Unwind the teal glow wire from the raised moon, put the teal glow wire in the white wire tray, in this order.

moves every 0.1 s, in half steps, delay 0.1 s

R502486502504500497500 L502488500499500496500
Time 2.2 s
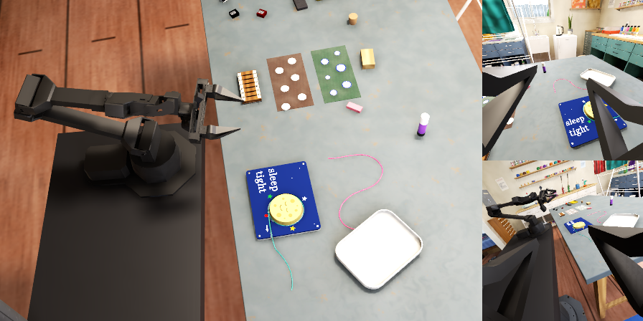C557 R465783321510509599599494490066 L471778466599508489487528405066

L504488499500500498500
L508494490501504504500
L520504476505510513500
L534512455508520523500
L548522432510528535500
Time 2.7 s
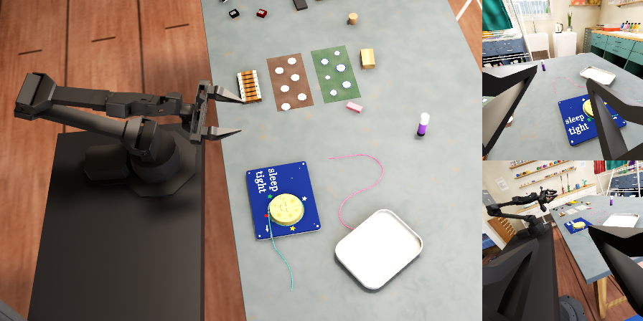C557 R465783321510509599599494490066 L472780464598514487483529406066

L556538408514538544500
L560556387517548550500
L557572367518554554500
L550586352514558556500
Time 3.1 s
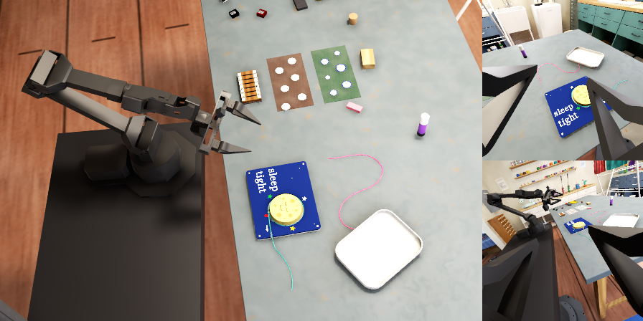C557 R465783321510509599599494490066 L481790450586541470456530415066

L538596344511558557500
L524604343510560553500
L511604351507556548500
L500598368506550542500
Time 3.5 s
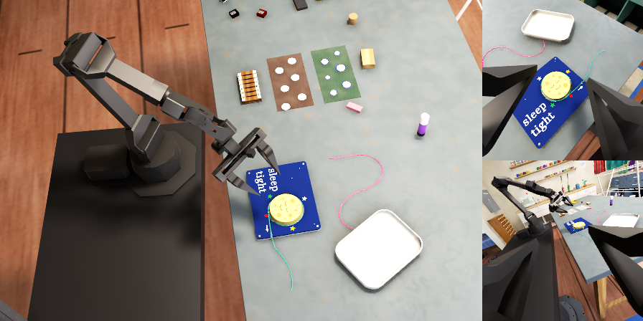C557 R465783321510509599599494490066 L485806430559566453427518434066

L494582389502540532500
L493560416500530522500
L498532443498520513500
L504508465
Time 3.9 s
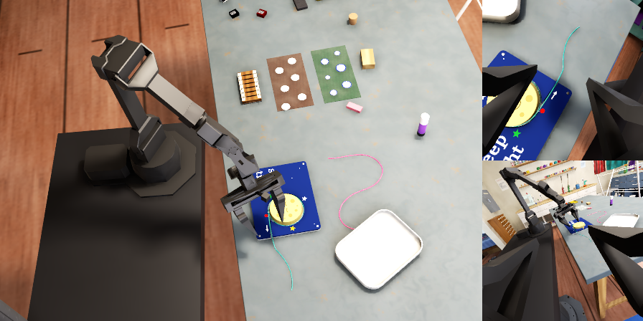C557 R465783321510509599599494490066 L483823411529578444410501455066

L507494480
hold
hold
L512504488497502494480
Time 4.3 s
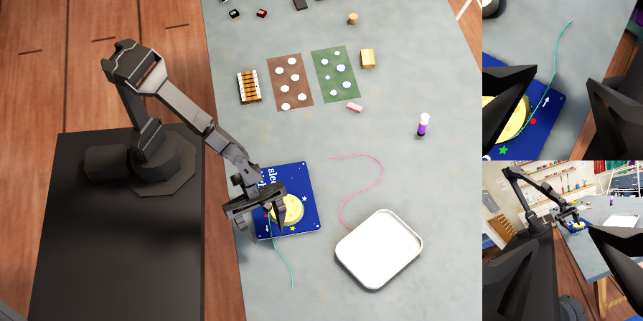C557 R465783321510509599599494490066 L483825409525579444409499458066

L518522487497500494460
L522536486495500495460
L520544486495498495481
L517542491
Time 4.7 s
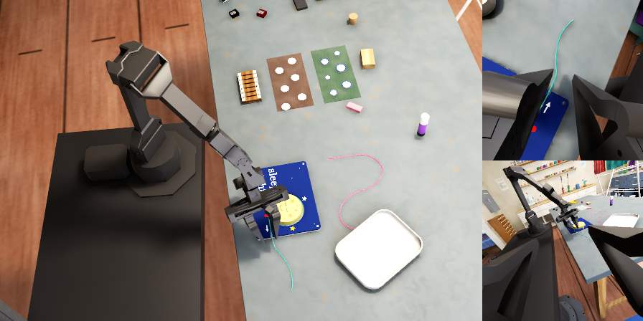C557 R465783321510509599599494490066 L485830408526577442409500459018

L511540496496496499500
L506530497
L504522499
hold
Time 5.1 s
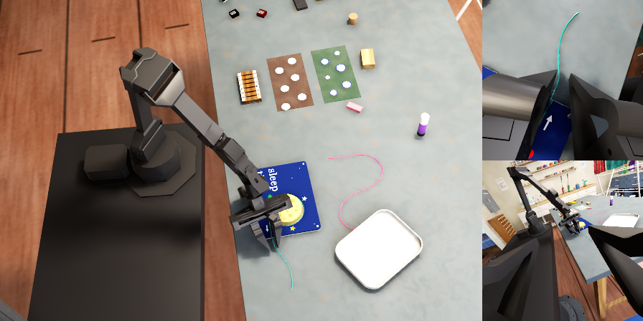C557 R465783321510509599599494490066 L486837407527576441409501459017

hold
hold
L502502500500498500483
hold
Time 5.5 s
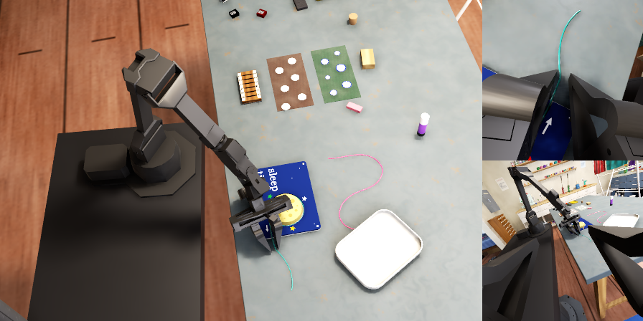C557 R465783321510509599599494490066 L486837407528576441409500458017

L500502498
hold
L497488496
L497462496500504498500
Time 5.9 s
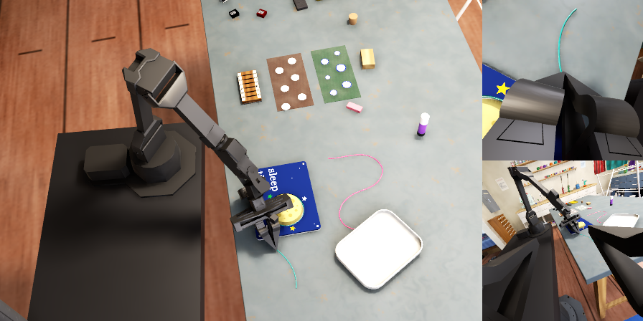C557 R465783321510509599599494490066 L487837407528576441410500457000

L490434500497508496500
L477406506495514493500
L462400525492514491500
L445414553493512493500
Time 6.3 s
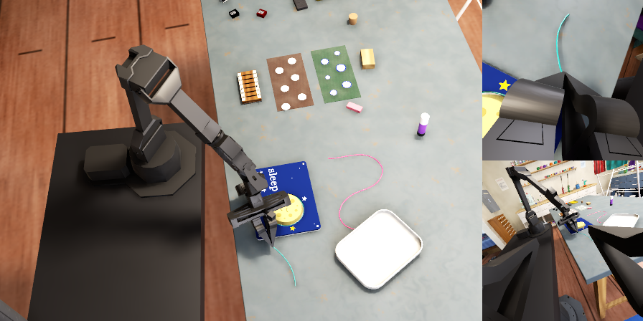C557 R465783321510509599599494490066 L484829407525576440408499461000

L440432580493506493500
L445444600493498495500
L464448612493490495500
L485448619493482495500
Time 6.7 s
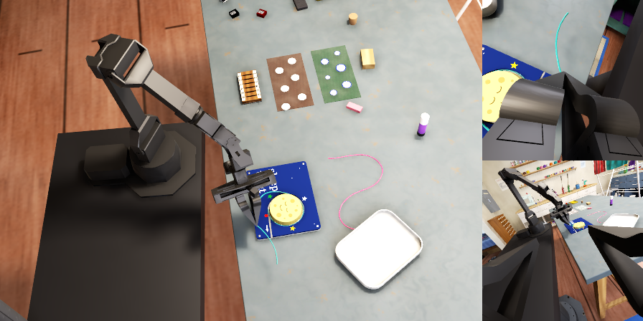C557 R465783321510509599599494490066 L475820417524573436407500464000

L510446618493476495500
L535448613495472495500
L557448599497472496500
L582442582499474496500
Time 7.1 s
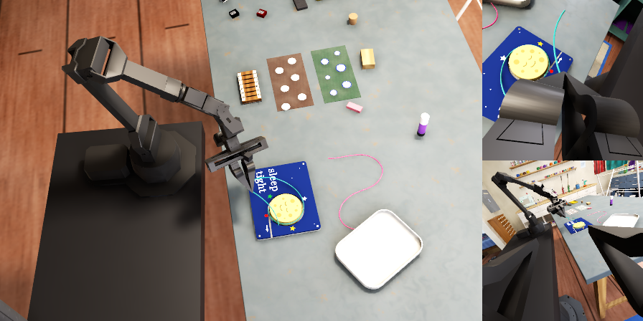C557 R465783321510509599599494490066 L476813438533571438412498452000

L603434562499480494500
L614434544499488496500
L620434521499496496500
L619432496501506496500
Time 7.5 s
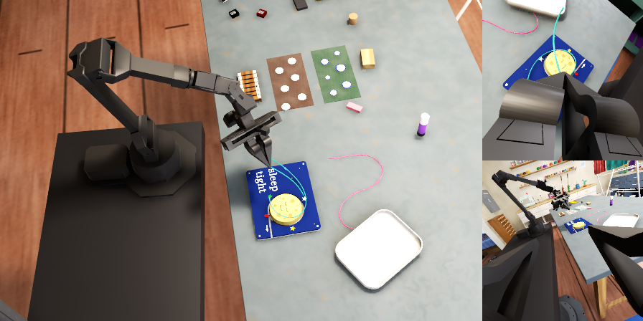C557 R465783321510509599599494490066 L488806447539571441418499443000

L612432469501514496500
L597432441501524496500
L574436427501526496500
L550442428501526496500
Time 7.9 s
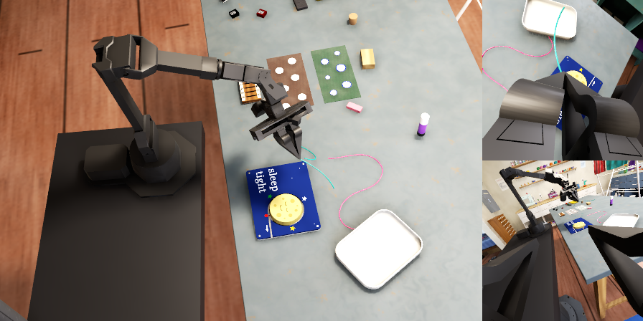C557 R465783321510509599599494490066 L507797444535571439414498449000

L528454444501518496500
L516466466499512496500
hold
hold
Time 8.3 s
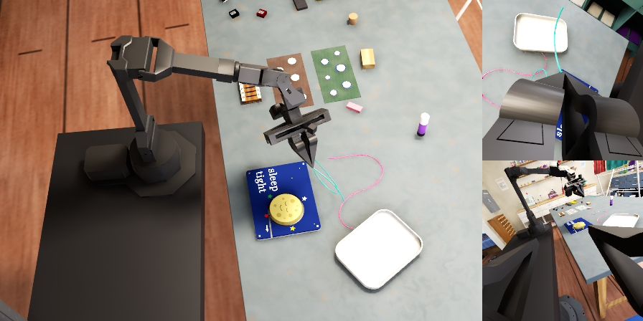C557 R465783321510509599599494490066 L510792436529572436410499457000

hold
hold
hold
hold
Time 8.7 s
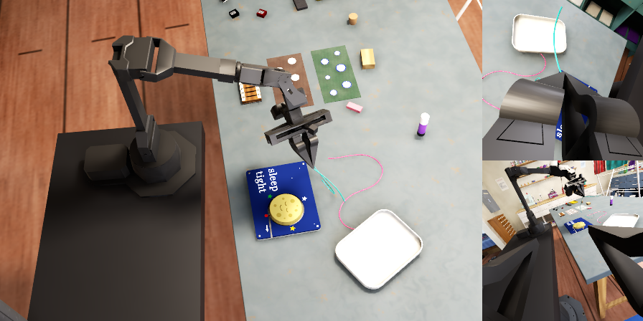C557 R465783321510509599599494490066 L511792435528572436409498458000

hold
hold
hold
hold
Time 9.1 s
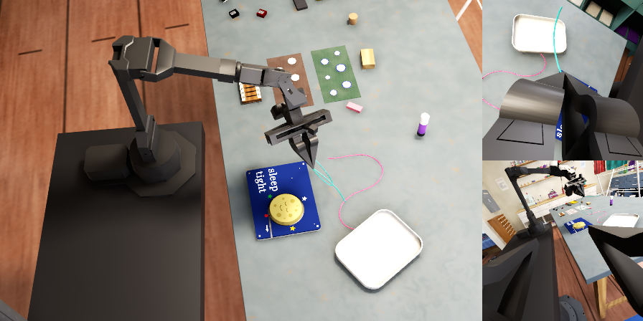C557 R465783321510509599599494490066 L511792435528572436409498458000

hold
hold
hold
hold
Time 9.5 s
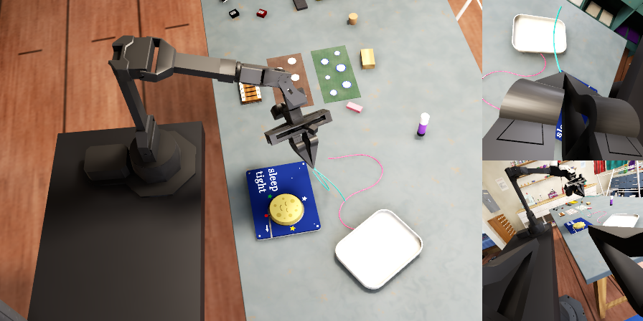C557 R465783321510509599599494490066 L511792435528572436409498458000

hold
hold
hold
hold
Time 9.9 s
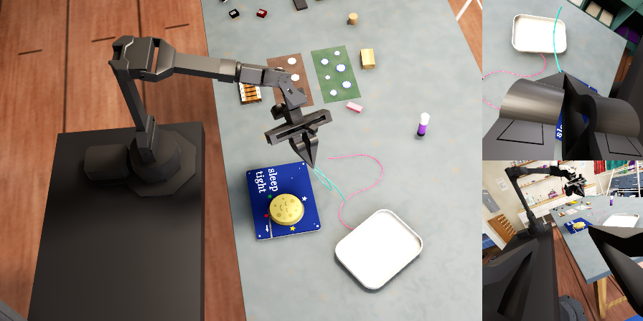C557 R465783321510509599599494490066 L511792435528572436409498458000

L508482497
hold
L514482485499502496500
L524482465499510496500
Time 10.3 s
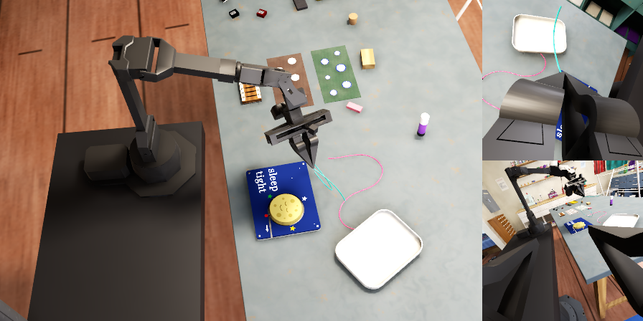C557 R465783321510509599599494490066 L511792435528572436409498458000

L537482434499520496500
L545482404499530494500
L552482385497534494500
L554480374497536494500
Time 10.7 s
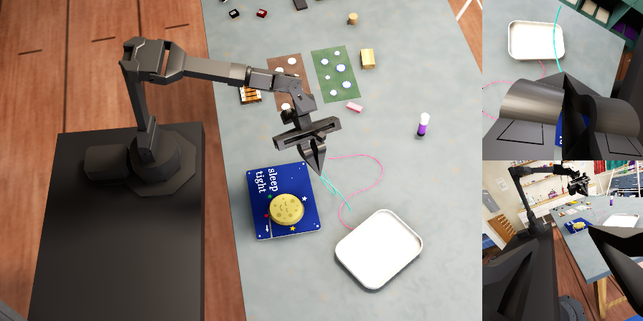C557 R465783321510509599599494490066 L515792428523572434406498466000

L558480371497536496500
L558480371499534496500
L552492374499534496500
L545510380499532494500
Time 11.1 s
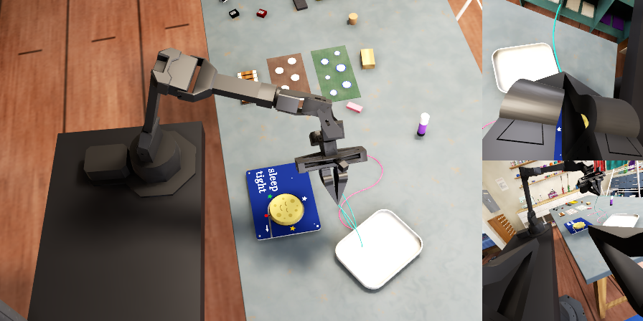C557 R465783321510509599599494490066 L524792409509571431401498485000

L534536396497530494500
L519560417497526496500
L505574440497524494500
L492578457497522494500
